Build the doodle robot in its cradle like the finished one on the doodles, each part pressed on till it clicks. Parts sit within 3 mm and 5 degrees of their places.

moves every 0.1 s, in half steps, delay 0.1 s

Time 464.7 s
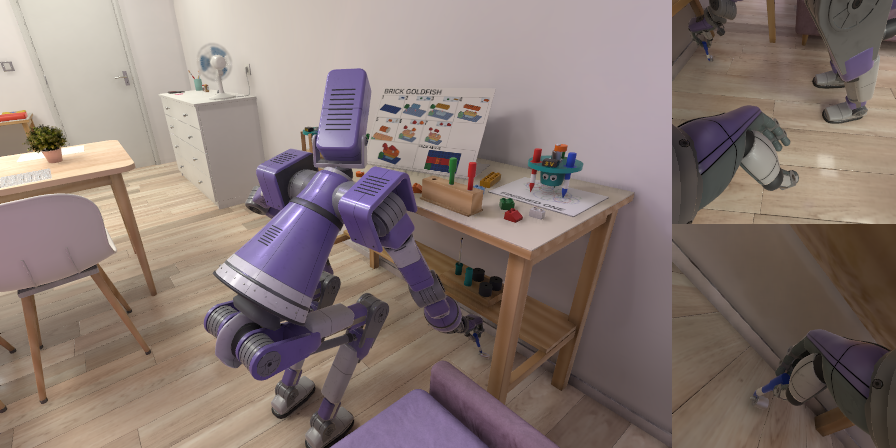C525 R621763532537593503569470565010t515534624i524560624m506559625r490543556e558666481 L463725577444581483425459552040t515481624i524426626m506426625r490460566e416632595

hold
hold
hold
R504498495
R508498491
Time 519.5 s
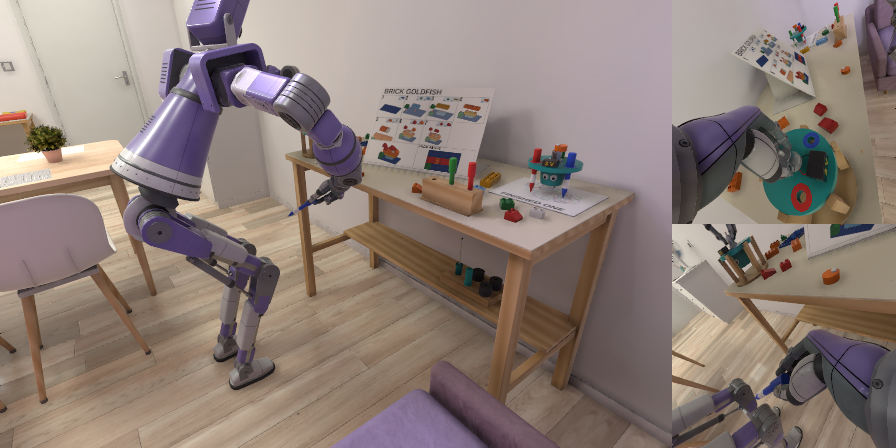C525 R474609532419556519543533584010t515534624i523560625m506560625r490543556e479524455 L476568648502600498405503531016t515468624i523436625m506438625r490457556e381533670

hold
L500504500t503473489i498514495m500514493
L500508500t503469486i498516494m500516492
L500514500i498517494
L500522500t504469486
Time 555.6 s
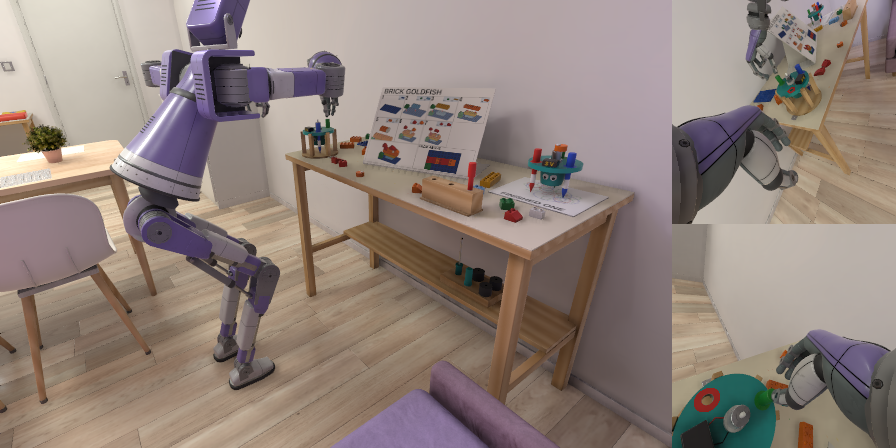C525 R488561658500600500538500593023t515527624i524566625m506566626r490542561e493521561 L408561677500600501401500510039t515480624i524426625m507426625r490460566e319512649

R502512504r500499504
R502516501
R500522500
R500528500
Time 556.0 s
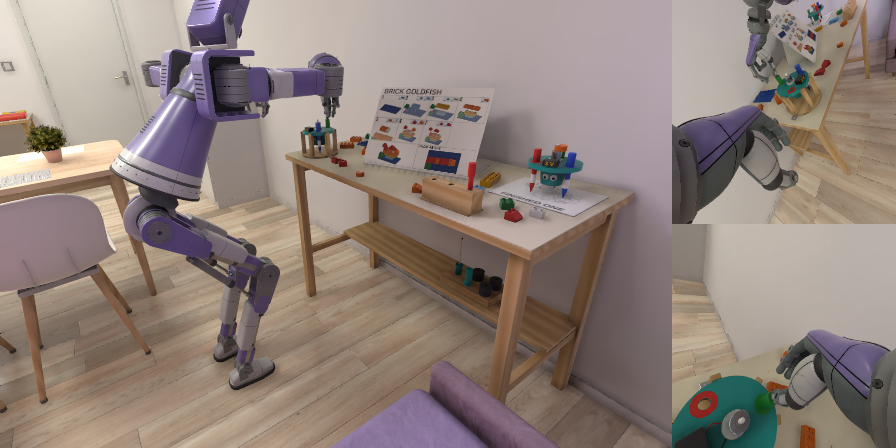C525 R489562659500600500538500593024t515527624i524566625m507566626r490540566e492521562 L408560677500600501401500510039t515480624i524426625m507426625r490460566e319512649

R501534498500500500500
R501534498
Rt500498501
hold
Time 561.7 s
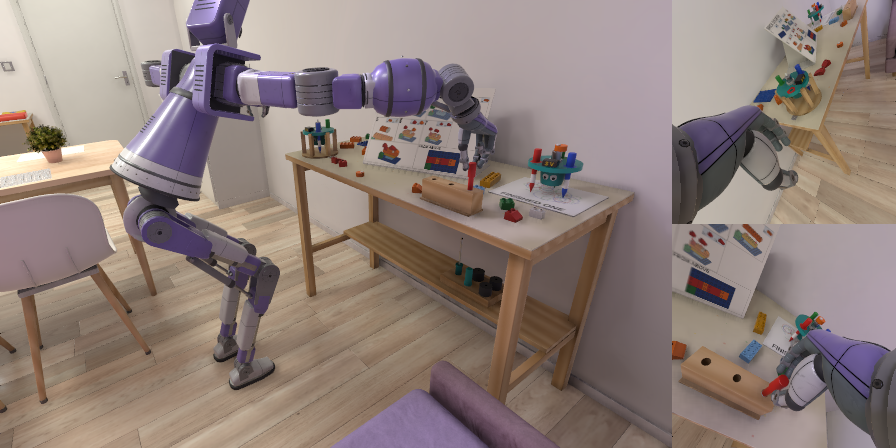C525 R580569475500600500585500552026t515526624i524567625m507567626r490540566e488520463 L408561677500600501401500510039t515480624i524426625m507426625r490460566e319511649

hold
hold
R500500500t500504500i500495500m500494500
R500502500
Rt500504500i500494500m500494499
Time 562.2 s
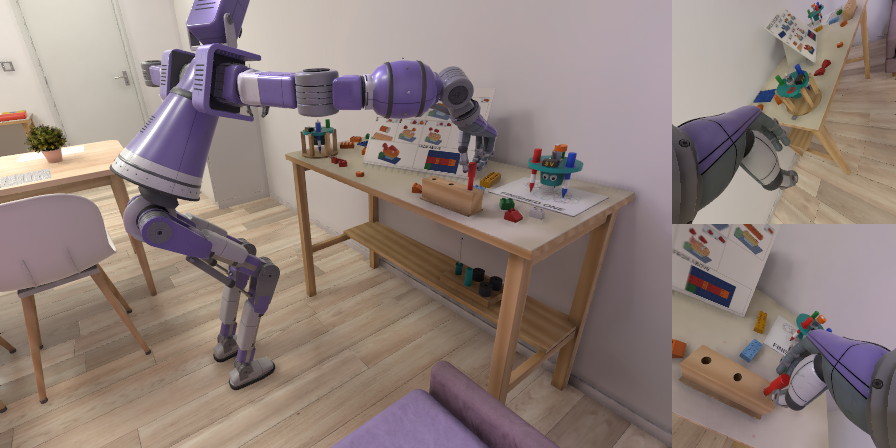C525 R580570475500600500585500552021t515528624i524565626m507564626r490540566e488520463 L408561677500600501401500510039t515480624i524426625m507426625r490460566e319511649

Rt500504500i500494500m500494499
Ri500494500m500494500
Rt499499500i500494500m499500500
Rt500503499i500498499m500499499
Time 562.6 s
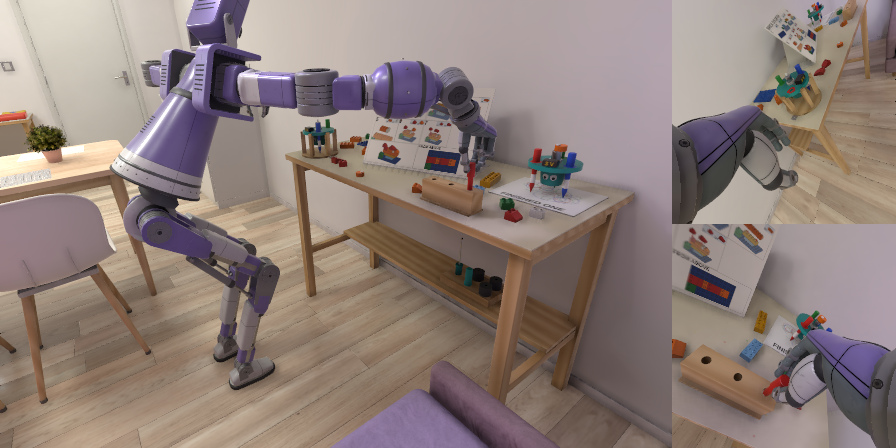C525 R580570475500600500585500552013t516530625i524558626m507559626r490540566e488520463 L408561677500600501401500510039t515480624i524426625m507426625r490460566e319511649

Rt501511497i499497498m500496498r500500498
Rt502514496i499496498m500495498r500500497
Rt501512497r500500497
R500496500i499494498m499494497r500500497
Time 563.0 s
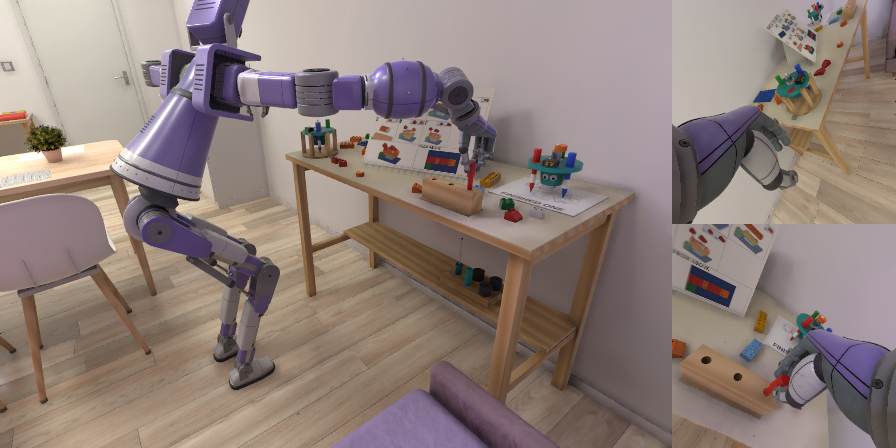C525 R580570475500600500585500552011t515532624i524558625m507559625r490540563e488520463 L408561677500600501401500510039t515480624i524426625m507426625r490460566e319511649

R500474500r500500497
R499448502t501511497r500500497
R497422503r500501497
R494406511t501512497i498494498r500501497
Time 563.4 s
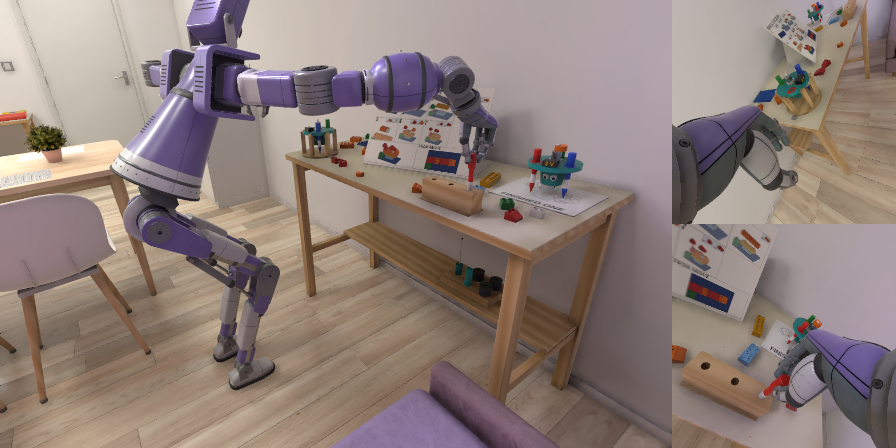C525 R580565476500600500585500552011t515532624i524558625m506558625r490540560e487519462 L408561677500600501401500510039t515480624i524426625m507426625r490460566e319511649

R479412535500498500500
R462428562r500501498
R449450577500498500500t501513496i499493498m500494498
R446468585500496500500t502515495i499492497m500493497r500501499
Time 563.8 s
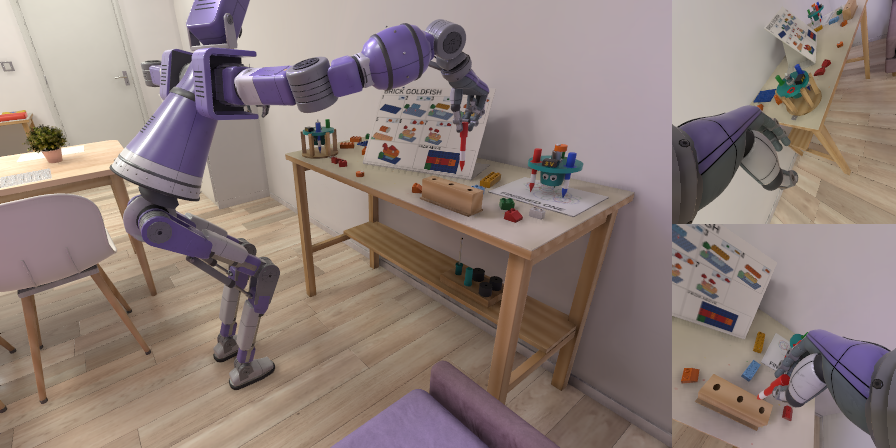C525 R574545485500600500585500553011t515532624i524558625m506558625r490542557e485516460 L408561677500600501401500510039t515480624i524426625m507426625r490460566e319511649

R445480589r500501499
R441486594502494501500
R441492591502494501500
R441494594502494501500
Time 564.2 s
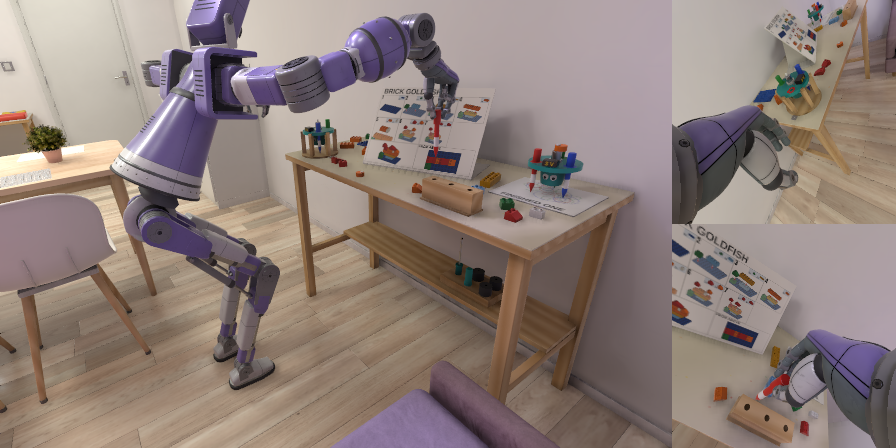C525 R562541504501600500583500556010t516532624i524558625m506558625r490543556e481515456 L408561677500600501401500510039t515480624i524426625m507426625r490460566e319511649

R441494594500494503500
R441492594500494503500
R443492591502494501500
R442492592502492501500
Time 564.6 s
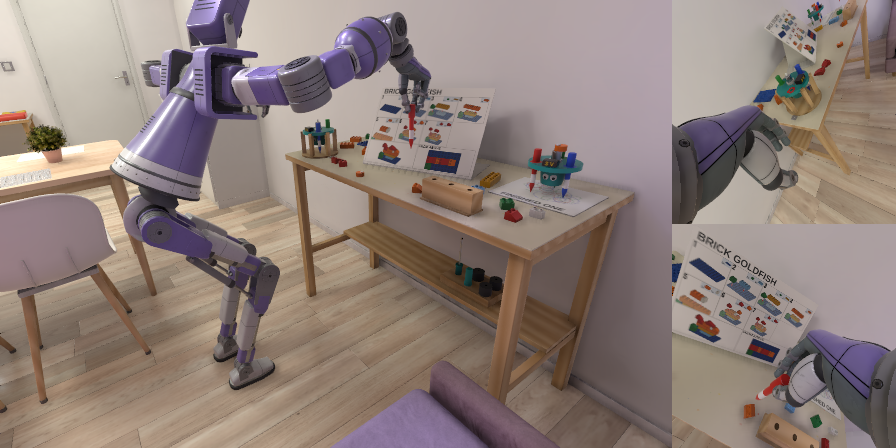C525 R549539524500600500581500559010t516532624i524558625m506558625r490543556e482515457 L408561677500600501401500510039t515480624i524426625m507426625r490460566e319511649

R442494592500492500500e528496529 Le501500498
R442494592500494500500e533494535
R443492591502494501500e538496539
R441494591500492503500e541496547
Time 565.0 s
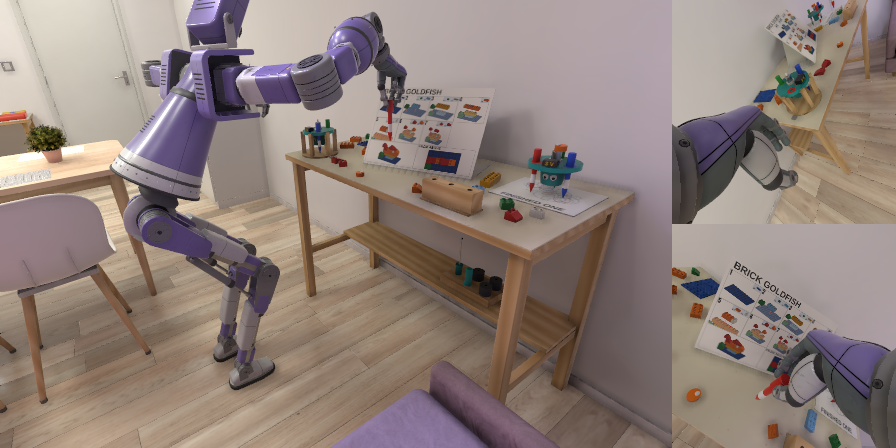C525 R536538544500600500578500563010t516532624i524558625m506558625r490543556e488515463 L408561677500600501401500510039t515480624i524426625m507426625r490460566e319511649

R441492594500492500500e542494556
R443492591500494500500
R443492591502494501500
R443492591502492501500
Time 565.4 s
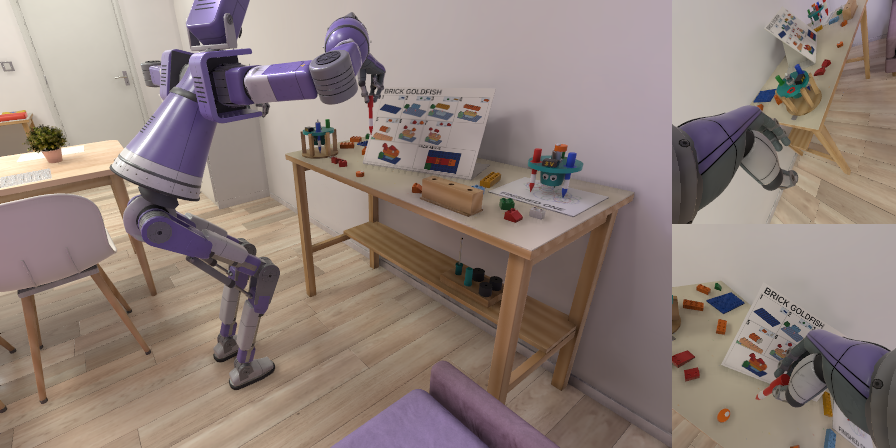C525 R523536564500600500575501566010t516532624i524558625m506558625r490543556e497514475 L408560677500600501401500510039t515480624i524426625m507426625r490460566e319512649

R442492592500492500500e537484585
R442492589500494500500
R441492591500494500500
R442494592500492500500
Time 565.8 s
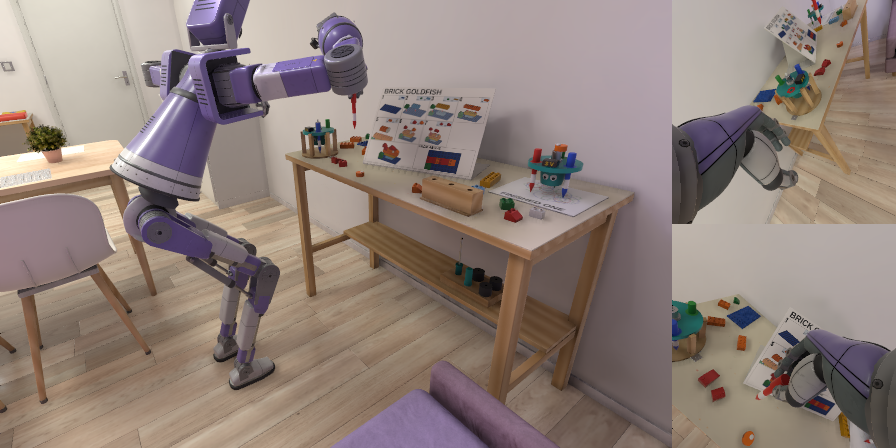C525 R510535584499600500571501570010t516532624i524558625m506558625r490543556e504511493 L408561677500600501401500510039t515480624i524426625m507426625r490460566e319512649

R443494591502492501500
R442492592502494501500e506478603
R439492593500494500500
R441492591500494500500
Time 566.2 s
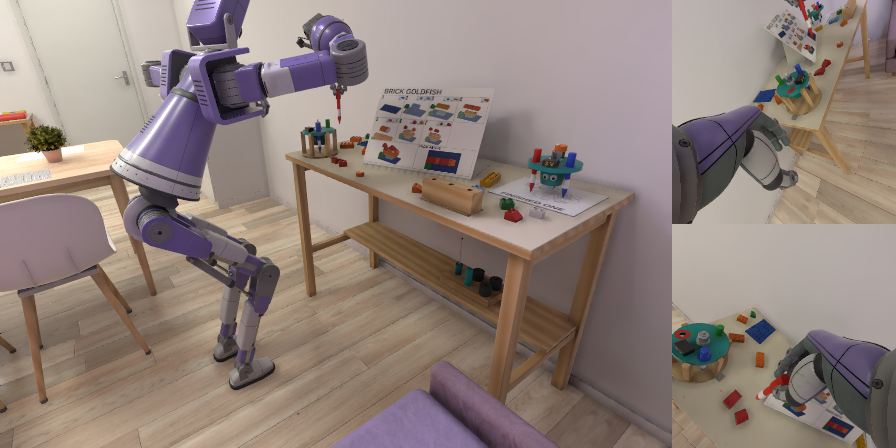C525 R498533603499600500568501574010t516532624i524558625m506558625r490543556e507508515 L408560677500600501401500510039t515480624i524426625m507426625r490460566e319512649

R442494592500494500500
R442492592501494498500
R442492592503494500500e468482595
R441494594e462480590
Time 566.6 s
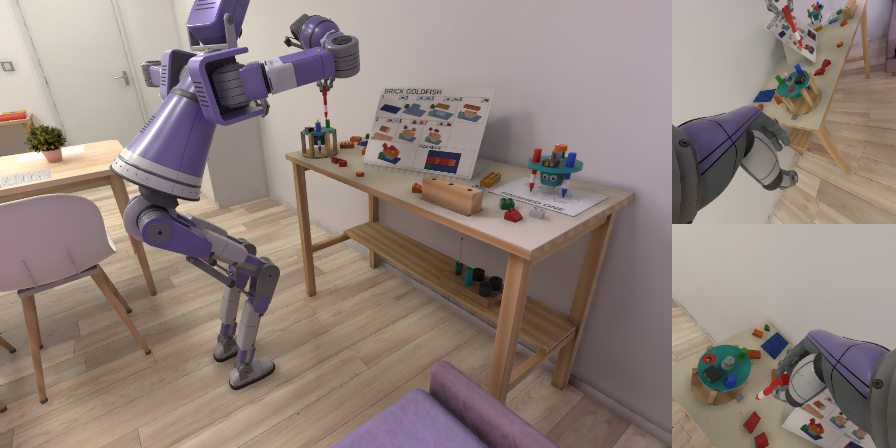C525 R485531623499600499564501577010t516532624i524558625m506558625r490543556e504505537 L408561677500600501401500510039t515480624i524426625m507426625r490460566e319512649

R441498594500496500500e455482590
R441504591500496500500
R444520586502496501500
R451536579503496500500
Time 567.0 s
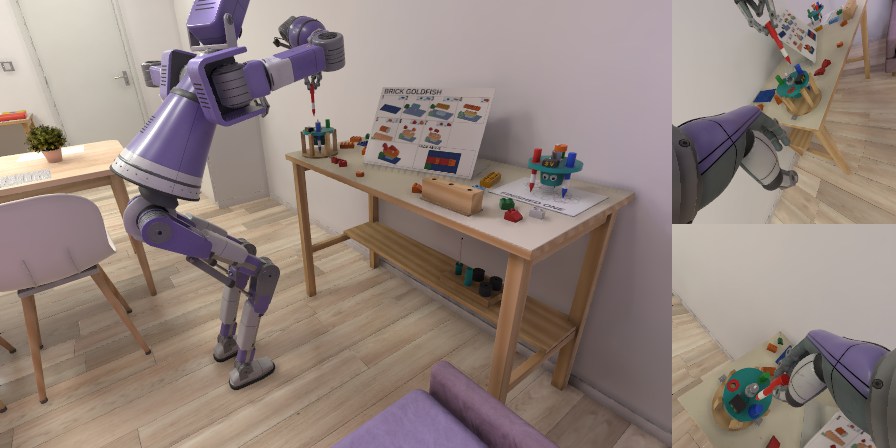C525 R472532643499600499562502578010t516532624i524558625m506558625r490543556e494501557 L408560677500600501401500510039t515480624i524426625m507426625r490460566e319512649

R469544550
R484546526
R495530509
hold
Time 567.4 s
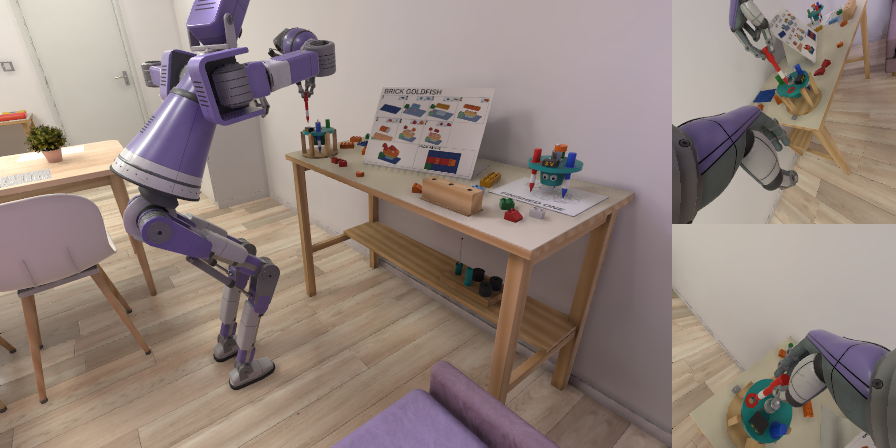C525 R466540653499600499561501579010t516532624i524558625m506558625r490543556e487505567 L408561677500600501401500510039t515480624i524426625m507426625r490460566e319512649

hold
hold
R502510501499500502500
R503522503
R503534503499500502500e502512501
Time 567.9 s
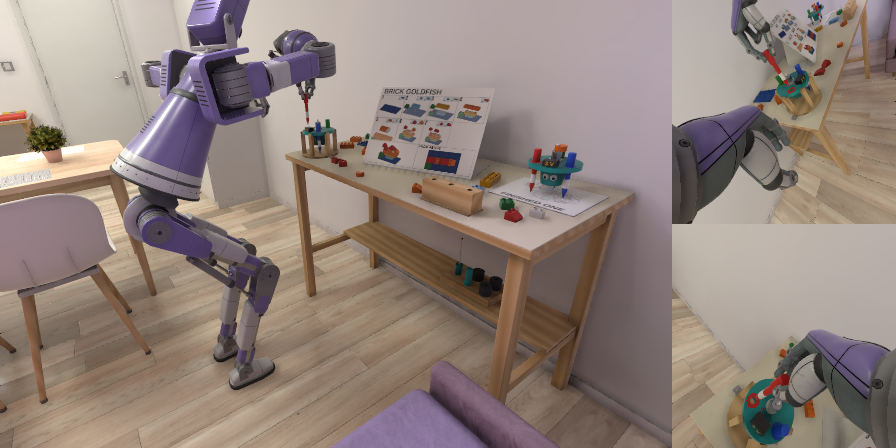C525 R466541653499600500561501579010t516532624i524558625m506558625r490543556e487507567 L408561677500600501401500510039t515480624i524426625m507426625r490460566e319512649

R502544501e504516498
R500558500
R500572500
R500574500
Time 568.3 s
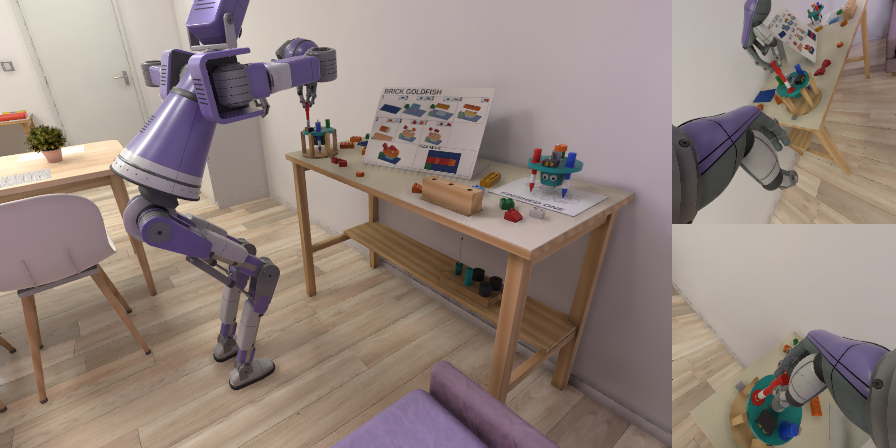C525 R466552653498600499561502579010t516532624i524558625m506558625r490543556e488511567 L408561677500600501401500510039t515480624i524426625m507426625r490460566e319512649

R500566500
R500554500
R500536500
R500518500
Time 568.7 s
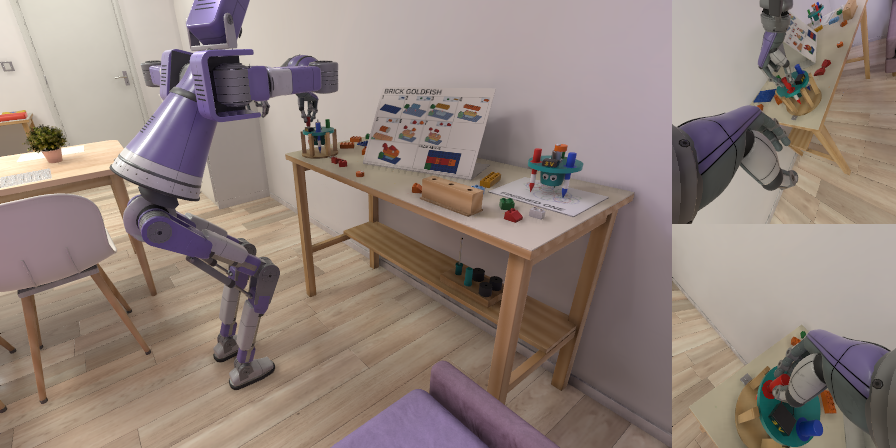C525 R466566653498600499561502579010t516532624i524558625m506558625r490543556e488520567 L408561677500600501401500510039t515480624i524426625m507426625r490460566e319512649

hold
R500500500
Re501494498
hold
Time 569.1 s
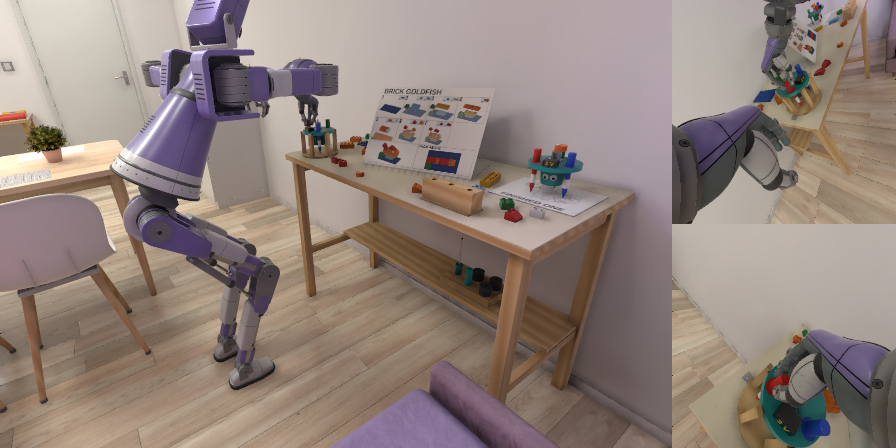C525 R466568653498600499561502579010t516532624i524558625m506558625r490543556e488521567 L408561677500600501401500510039t515480624i524426625m507426625r490460566e319512649

hold
R500498500t501511497i498494498m500494497
R500494500t500504499i499498499m500498499
R500484500t500499500i500501500m500501500
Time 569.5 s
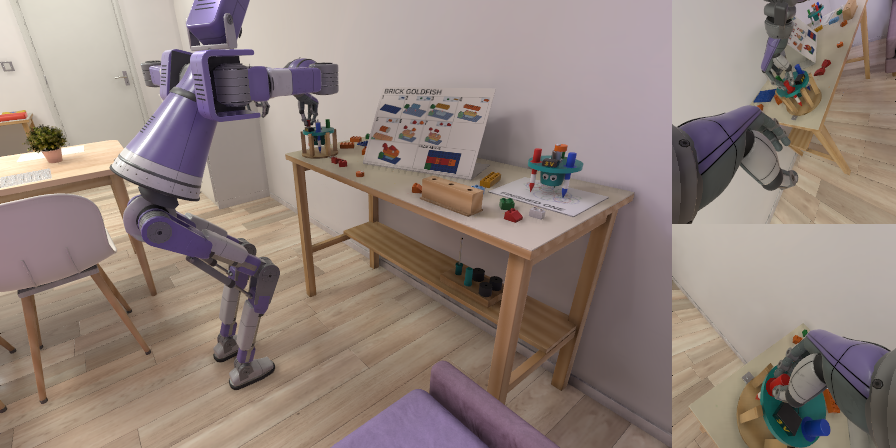C525 R466568653498600499561502579010t516532624i524558625m506558625r490543556e488520567 L408561677500600501401500510039t515480624i524426625m507426625r490460566e319512649

R500476500t500499500m500501500
R500468500t500499500i500502500m500502500
R503466503t500498500i500502500m500502500
R508478509501500498500t500495500i500507500m500506500r500499502
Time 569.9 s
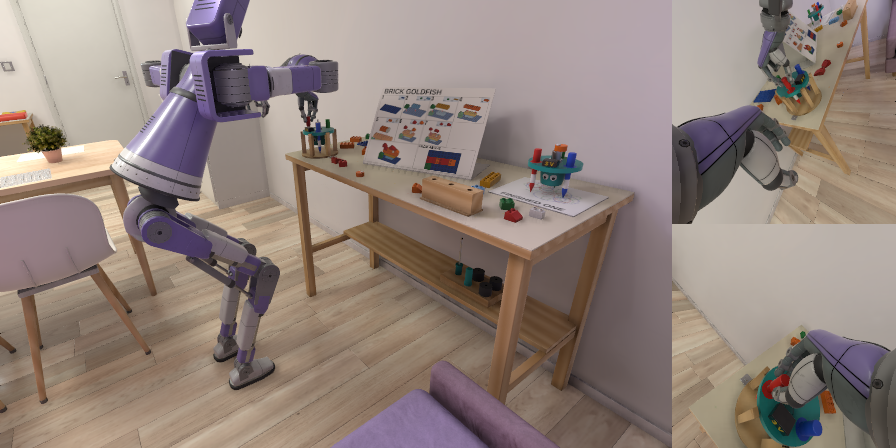C525 R466563653498600499561502579014t516530624i524560625m506560625r490543556e488518567 L408561677500600501401500510039t515480624i524426625m507426625r490460566e319512649

R513490516503500497500t500496500r500499505
R515500520t500499500r500497506
R513506519501502498500r500498506
R507512511r500499505
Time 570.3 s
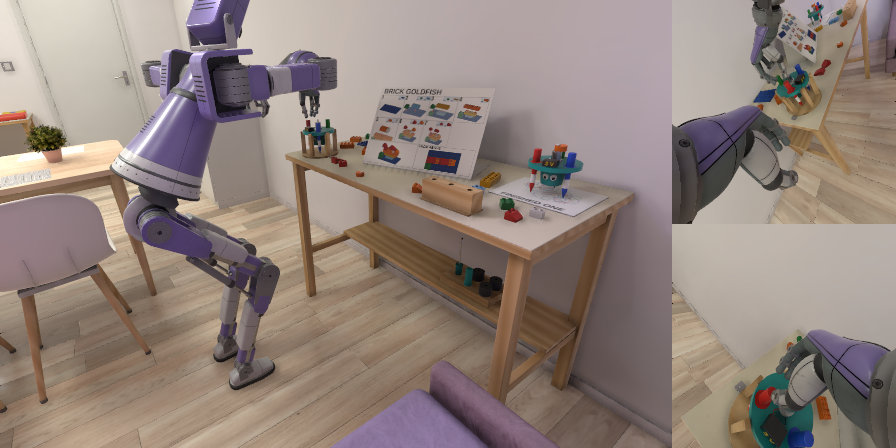C525 R469560656499600500561500579024t515526624i524566625m506566625r490541560e487517568 L408561677500600501401500510039t515480624i524426625m507426625r490460566e319512649

R500514503i499500500r500500504
R500518500
R500520500e501504498
R501526498t499499500
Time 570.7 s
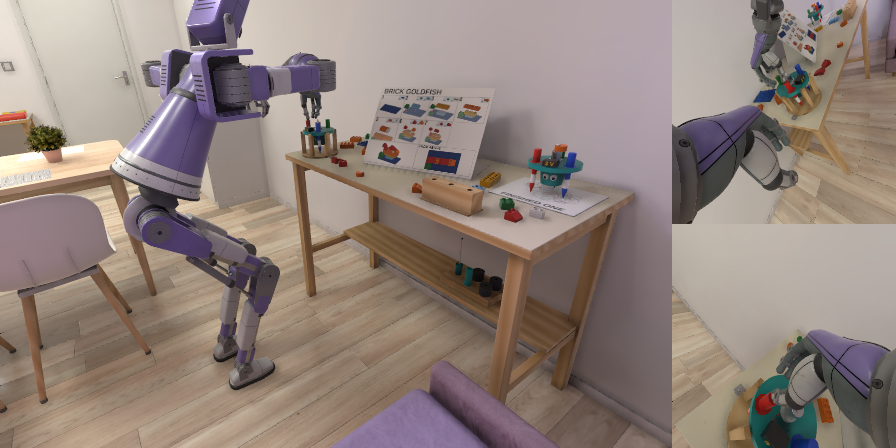C525 R469563658500600501562500579023t516528624i524567625m506566625r490540566e487518569 L408560677500600501401500510039t515480624i524426625m507426625r490460566e319512649

R501532498
R504532498
R504532498498500499500t499497502
hold
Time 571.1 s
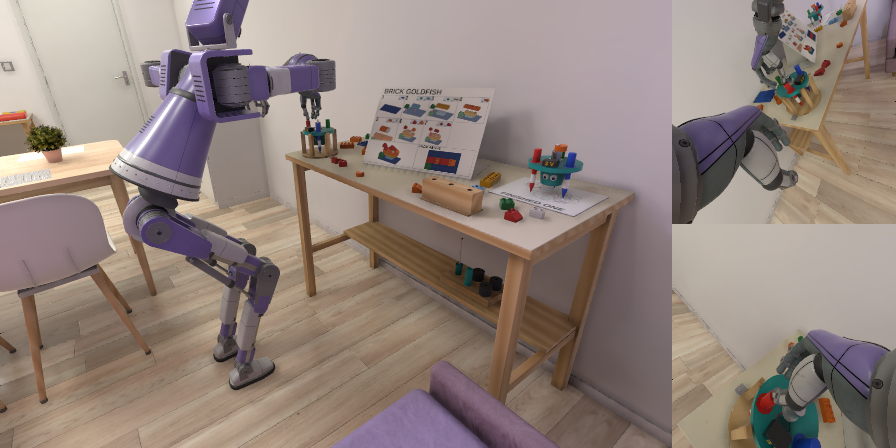C525 R469563658499600501561500579022t515529623i523567625m506566625r490540566e487518569 L408560677500600501401500510039t515480624i524426625m507426625r490460566e319512649

Rt499496502
R504528501t499491502i500504500m500504500
R506506499t499485502i500507500m500508500
R506482492t499484502
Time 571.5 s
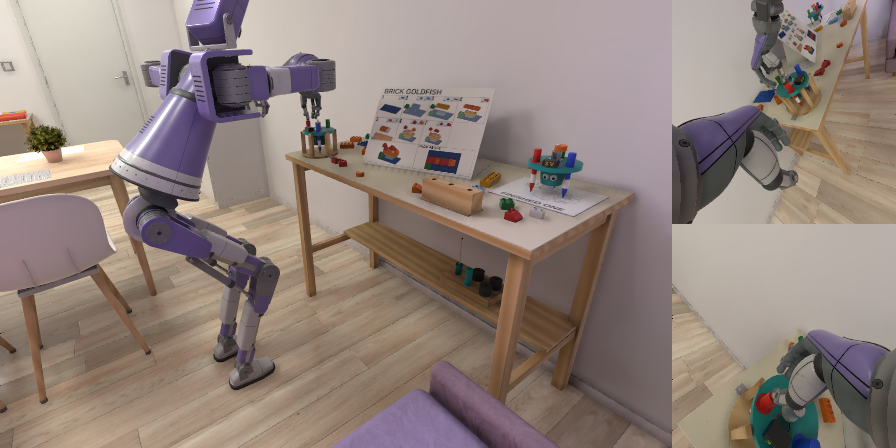C525 R469563658499600500561501579025t515528624i523569625m506568625r490540566e487518569 L408560677500600501401500510039t515480624i524426625m507426625r490460566e319512649

R519464461t498485501i500504500
R533460426t500498499e551476435
R544478406t501504499e559484416
R547498402t501506499e558502405
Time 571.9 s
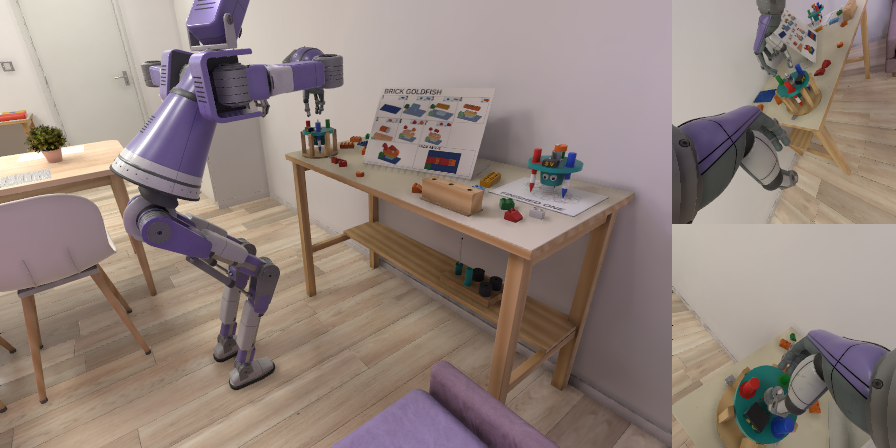C525 R474557647500600501561499579044t514515625i523574625m506574625r490540566e492515562 L408560677500600501401500510039t515480624i524426625m507426625r490460566e319512649

R547510399e551508400
R548514397
R548516397
R548518397
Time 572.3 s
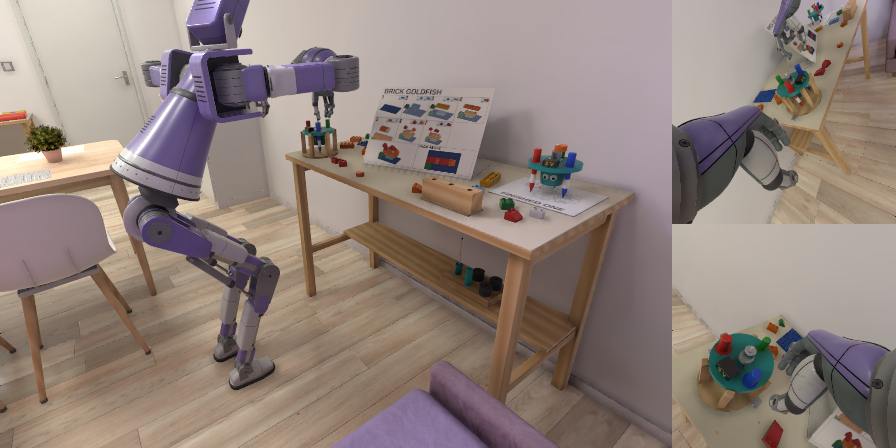C525 R485559626500600501561499579040t515519624i523574625m506574625r490540566e504516541 L408560677500600500401500510039t515480624i524426625m507426625r490460566e319512649

R547518399e519508386
R547518399e510504381
R546516400e499506385
R547516402e489508385
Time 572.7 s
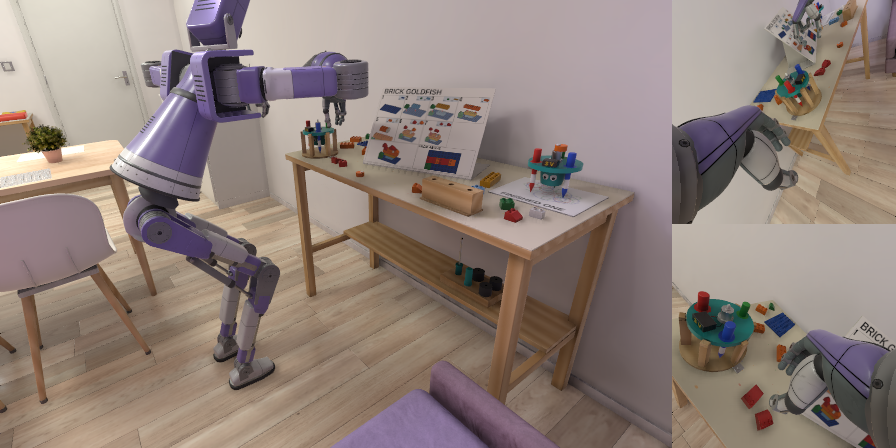C525 R495562604500600501561499579040t515519624i523574625m506574625r490540566e508518516 L408560677500600500401500510039t515480624i524426625m507426625r490460566e319512649

R547518402e480506383
R546520400
R546524400
R545530405
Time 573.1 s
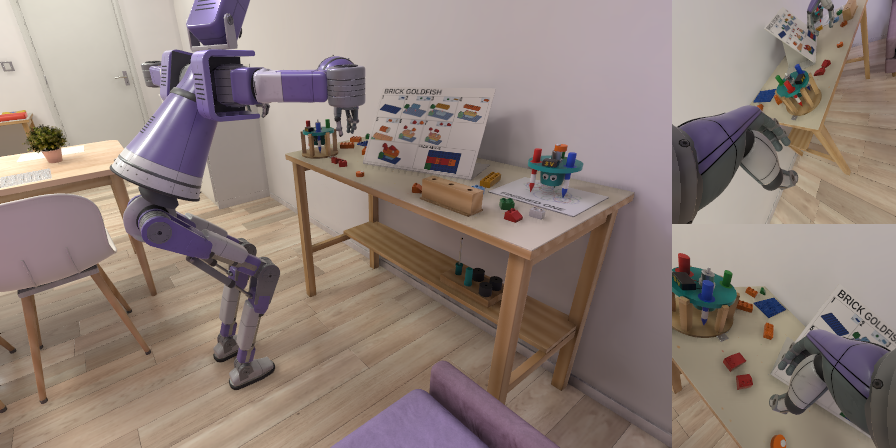C525 R504566585500600501561500579040t515519624i523574625m506574625r490540566e504520490 L408561677500600500401500510039t515480624i524426625m507426625r490460566e319512649

R542546415
R537558424
R525558448
R512550476
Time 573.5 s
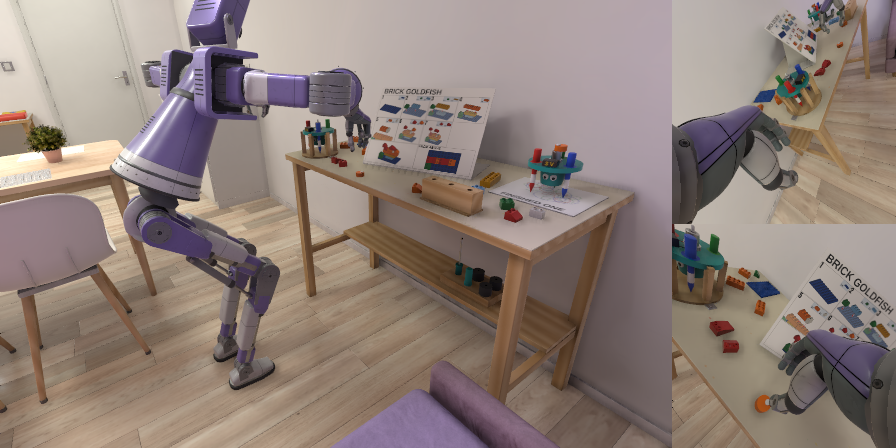C525 R514577564500600500561500579040t515519624i523574625m506574625r490540566e494522471 L408560677500600500401500510039t515480624i524426625m507426625r490460566e319512649

R504532493
hold
R500500500
hold
R500502500
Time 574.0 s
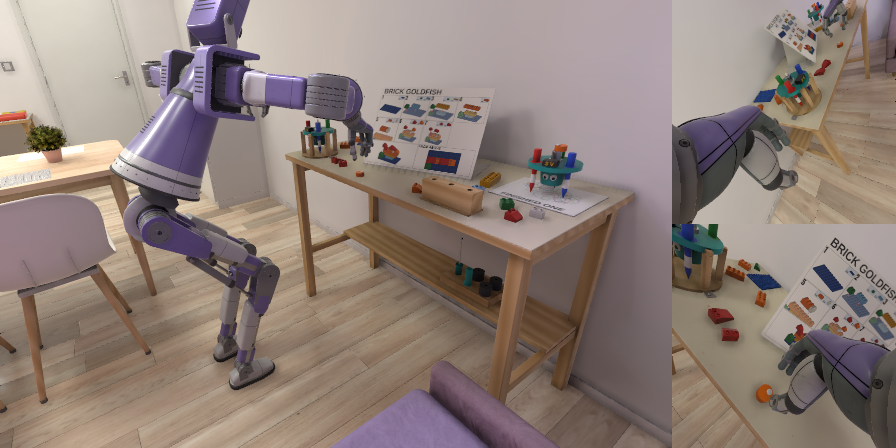C525 R515582563500600500561500579040t515519624i523574625m506574625r490540566e492523469 L408560677500600501401500510039t515480624i524426625m507426625r490460566e319512649

R500522500
R499542502
R499552502e507506511
R500554500e505510509
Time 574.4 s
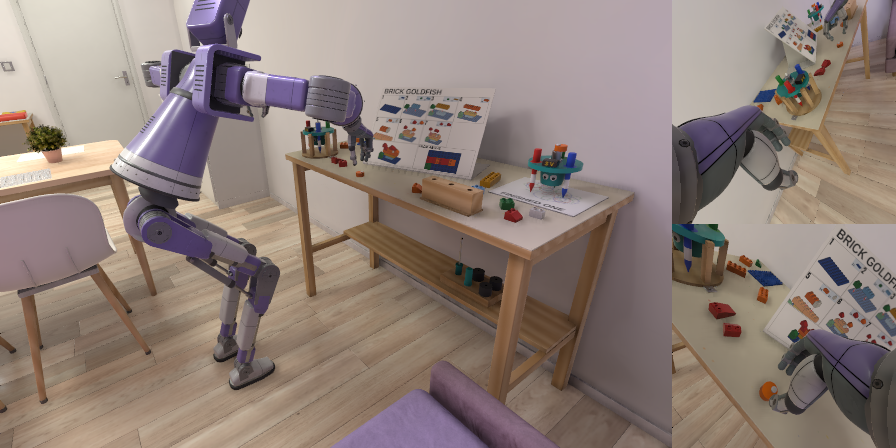C525 R515588563500600500561500579040t515519624i523574625m506574625r490540566e493525469 L408560677500600501401500510039t515480624i524426625m507426625r490460566e319512649

R500542500
R498532499
R500518500
hold
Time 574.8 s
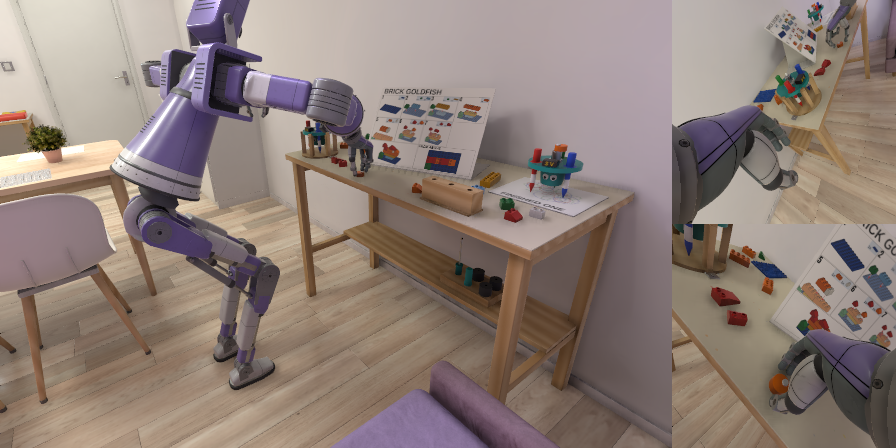C525 R514597563500600500561500579040t515519624i523574625m506574625r490540566e493527471 L408561677500600501401500510039t515480624i524426625m507426625r490460566e319512649

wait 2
Rt500504500i500495500m500495500
R500502500
Rt500504500i500495500m500495500
Rt500504500i500495500m500495500
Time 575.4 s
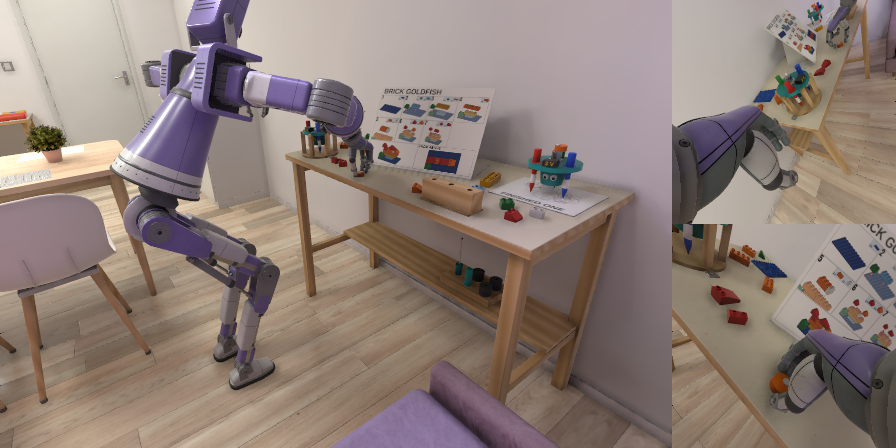C525 R515597563500600500561500579033t515522624i523571626m506570625r490540566e494527471 L408561677500600501401500510039t515480624i524426625m507426625r490460566e319512649

Ri500495500m500495500
Rt500504500i500494500m500495500
Rt500499500i500494500m500499500
Rt500503499i500498499m500498499
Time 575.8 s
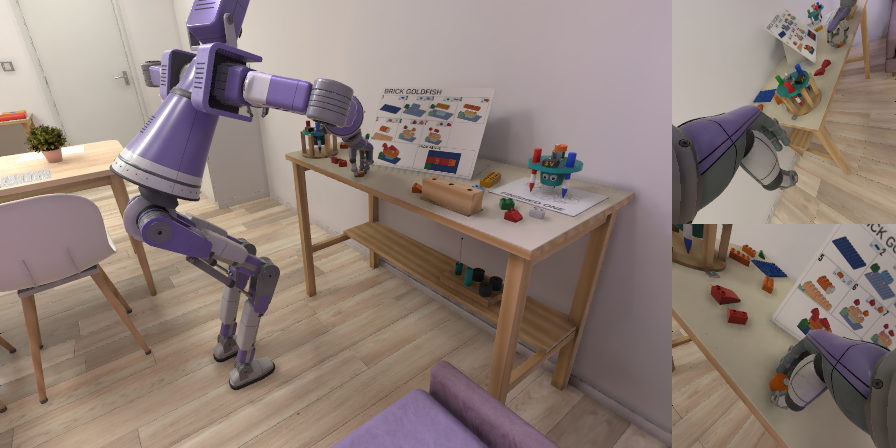C525 R515597563500600500561500579025t515525624i524565626m506565626r490540566e494527471 L408561677500600501401500510039t515480624i524426625m507426625r490460566e319512649

Rt501512497i499496498m500495498r500500498
Rt501517496i499495498m500494497r500500497
R500496500t501514497m500494498r500500497
R500474500i499493498r500500497
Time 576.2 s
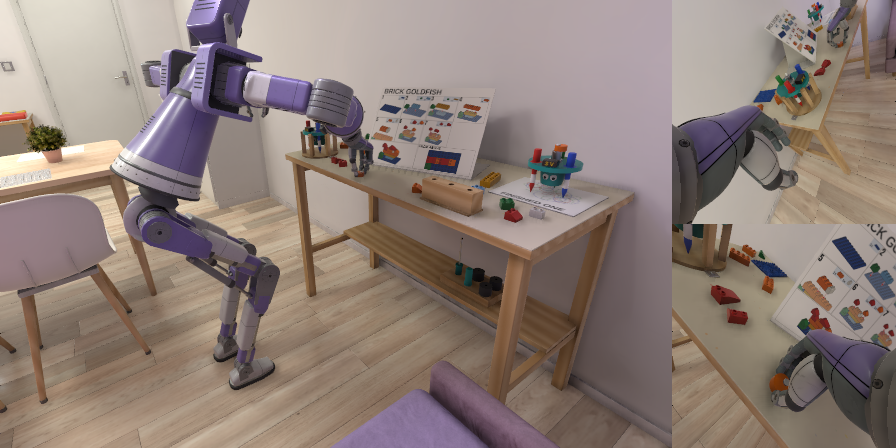C525 R515597563500600500561500579023t515526624i524564625m506564625r490540564e494527471 L408561677500600501401500510039t515480624i524426625m507426625r490460566e319512649

R500448500t501513497m500493498r500500497
R498422506t501514497r500500497
R493406515r500501497
R485404534t501515496m499493497r500501497
